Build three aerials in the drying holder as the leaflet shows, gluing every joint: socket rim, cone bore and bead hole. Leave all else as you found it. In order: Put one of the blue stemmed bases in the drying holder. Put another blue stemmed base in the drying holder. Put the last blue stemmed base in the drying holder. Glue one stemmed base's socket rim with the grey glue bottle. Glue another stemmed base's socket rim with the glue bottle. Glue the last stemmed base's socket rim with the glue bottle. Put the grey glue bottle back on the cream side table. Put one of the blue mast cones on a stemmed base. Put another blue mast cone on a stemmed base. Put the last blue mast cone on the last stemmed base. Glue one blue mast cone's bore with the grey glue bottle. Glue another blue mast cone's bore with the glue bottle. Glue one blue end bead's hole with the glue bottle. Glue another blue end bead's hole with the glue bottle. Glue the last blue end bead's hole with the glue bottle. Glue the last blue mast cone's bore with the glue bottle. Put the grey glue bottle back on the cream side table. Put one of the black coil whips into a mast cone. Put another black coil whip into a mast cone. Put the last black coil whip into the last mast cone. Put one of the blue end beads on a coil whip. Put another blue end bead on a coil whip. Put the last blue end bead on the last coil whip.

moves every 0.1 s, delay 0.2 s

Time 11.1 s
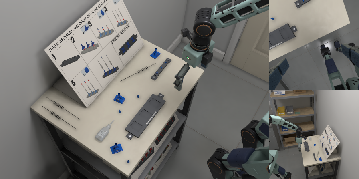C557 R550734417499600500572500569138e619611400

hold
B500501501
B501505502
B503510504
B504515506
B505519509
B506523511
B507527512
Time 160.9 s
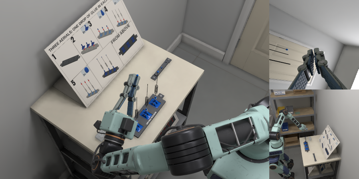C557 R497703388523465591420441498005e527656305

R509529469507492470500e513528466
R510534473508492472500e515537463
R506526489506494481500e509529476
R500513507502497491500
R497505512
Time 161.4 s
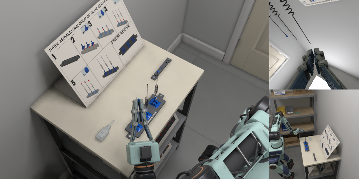C557 R501717372484451586402494479005e534671288

R498502508
R500500503500500500500
R500500501
hold
hold
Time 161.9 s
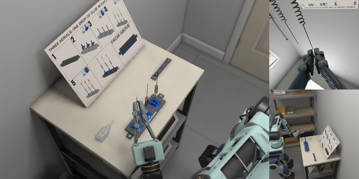C557 R501719376481451585402499478005e533672289

R500500503
R499500506
R499500509500500499500
R499500511
R499500509
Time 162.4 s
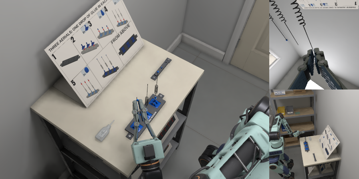C557 R500719378481451585402500478005e532673290

R499500505500500499500
hold
hold
R500500500
hold
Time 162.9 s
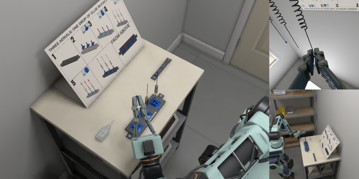C557 R500719381480451585402501478005e531673291

hold
R500501500
R500503500
R500504500
R500504500
R500504500
R500503500
R500502500
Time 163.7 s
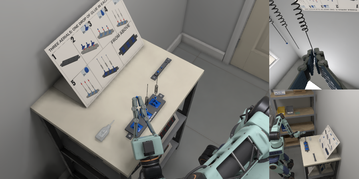C557 R500721381480451585402501478005e530675291

hold
hold
R500500500
hold
hold
hold
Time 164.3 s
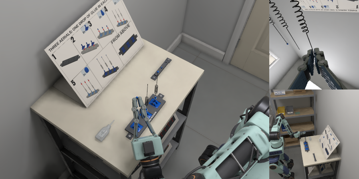C557 R500721381480451585402501478005e530675291

hold
hold
R499500500500500500514
hold
R500500500
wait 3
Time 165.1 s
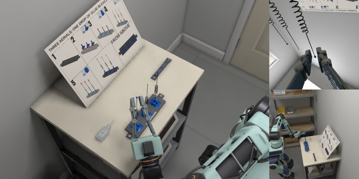C557 R500721381480451585402501478020e530675291

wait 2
R501500495
R503500488
R504500481
R505498478499500502497
R505490480497500508497
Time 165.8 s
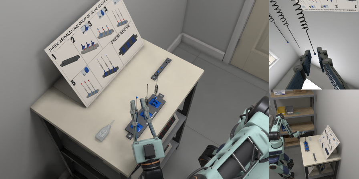C557 R501721376480451585403501478020e532674289

R504481483495501515497
R503476488494501520500
R502474491494501522500
R502473496493501526500
R502473501492502529500
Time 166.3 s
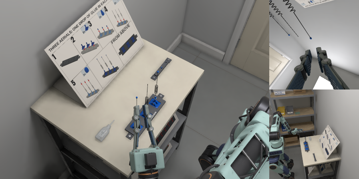C557 R503711368494456590406471480017e538661289

R501475508493504530500
R500479515494505531500
R500483523496506532500
R500487528497508532500
R499492533498509531500
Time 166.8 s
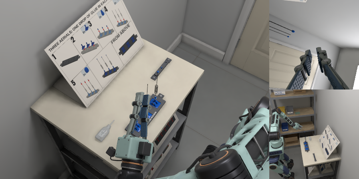C557 R503698373523474594438422493017e540648297

R499496537499510531500
R499501541501511531500
R498505543502512531500
R498509544504512530500
R500513545506513529500
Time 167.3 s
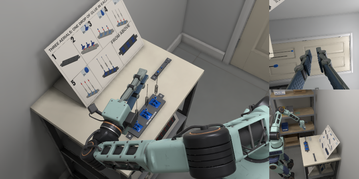C557 R503697394551497586493400501017e532646309

R501517546507514528500
R501520546508515528500
R503524544510515527500
R504528543511515526500
R506531541512516525500
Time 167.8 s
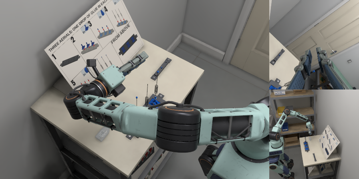C557 R503707420570519569543412480017e518654327

R509535540513517525500
R512537537514517524500
R515539534515516523500
R519542530516516522500
R521543526516516522500
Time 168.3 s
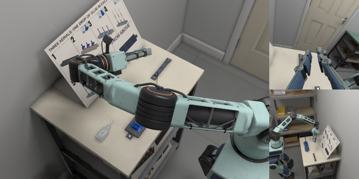C557 R508727441577537552564448443017e509665346

R520538521514514519500
R519532515511511515500
R517527511509509512500
R516523508508508510500
R515523507507507509500
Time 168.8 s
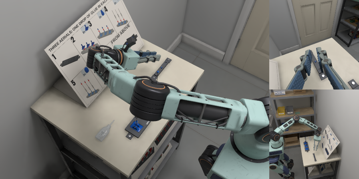C557 R519747452575550543556485419017e507672354

R514523506507506508500e498509501
R510521504504504506500e497511501
R505519501502502503500e498509502
R501513500e499506502
R500509500e499506501
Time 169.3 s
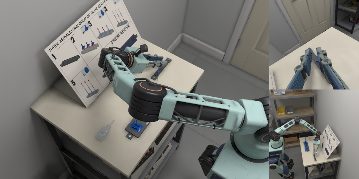C557 R525758454573555540548500412017e506677356

R499504500
hold
hold
hold
R501507500500500500497
R501514500
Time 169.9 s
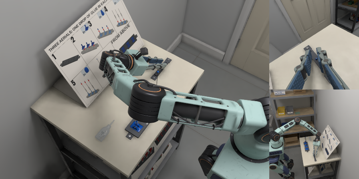C557 R525761454573555541549500413017e506679356

R500510500
R500503500
hold
R500500500500500500486
hold
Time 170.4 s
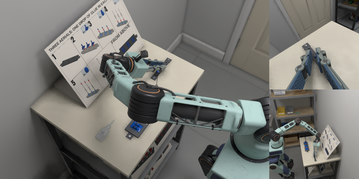C557 R525765454573555541549500413014e505682357

hold
hold
hold
hold
R500489499499499499500
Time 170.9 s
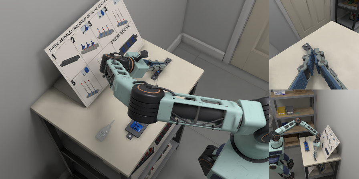C557 R525765454573555541548500413005e505682357

R499476498497498498500
R498462495490495494500
R496453492484491488500
R495447489481488485500
R495445487480487483500
